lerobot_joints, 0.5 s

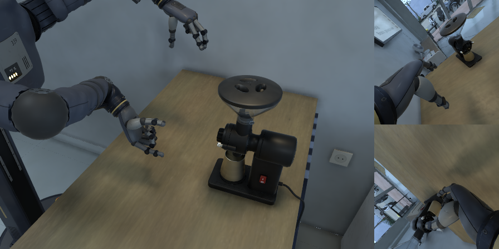R joints 93 15 -114 113 37 -97 -70, 558 -79 167, 98 -19 0, -3 -19 -98, 57, tips 15 -3 124, 15 96 125, 6 44 74, -10 40 66, -22 39 60. L joints 116 57 -101 109 -102 56 -141, 583 207 325, 18 -5 -98, -93 32 -18, 96, tips 15 11 123, 24 -104 125, 6 -104 126, -10 -40 66, -21 -39 60. Torso joints 728. Base. Camera 730 -697 717, -12 78 -61, 99 17 1
{"right_j1.pos": 92.9, "right_j2.pos": 15.3, "right_j3.pos": -113.7, "right_j4.pos": 112.6, "right_j5.pos": 37.1, "right_j6.pos": -96.8, "right_j7.pos": -69.7, "right_grip.pos": 60, "right_thumb_x.pos": 15.2, "right_thumb_y.pos": -2.6, "right_thumb_z.pos": 124.2, "right_index_x.pos": 15.0, "right_index_y.pos": 95.5, "right_index_z.pos": 125.4, "right_middle_x.pos": 6.5, "right_middle_y.pos": 43.7, "right_middle_z.pos": 73.8, "right_ring_x.pos": -9.8, "right_ring_y.pos": 40.1, "right_ring_z.pos": 66.1, "right_little_x.pos": -21.7, "right_little_y.pos": 38.6, "right_little_z.pos": 60.0, "left_j1.pos": 116.2, "left_j2.pos": 57.2, "left_j3.pos": -101.4, "left_j4.pos": 108.8, "left_j5.pos": -101.8, "left_j6.pos": 56.5, "left_j7.pos": -140.8, "left_grip.pos": 100, "left_thumb_x.pos": 14.6, "left_thumb_y.pos": 10.8, "left_thumb_z.pos": 123.4, "left_index_x.pos": 23.6, "left_index_y.pos": -104.2, "left_index_z.pos": 124.8, "left_middle_x.pos": 6.0, "left_middle_y.pos": -104.3, "left_middle_z.pos": 125.6, "left_ring_x.pos": -9.9, "left_ring_y.pos": -40.0, "left_ring_z.pos": 65.9, "left_little_x.pos": -21.5, "left_little_y.pos": -38.8, "left_little_z.pos": 59.5, "t1.pos": 727.6, "forward.pos": 0.0, "left.pos": 0.0, "turn_left.pos": 0.0}

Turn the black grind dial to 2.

{"done": true}
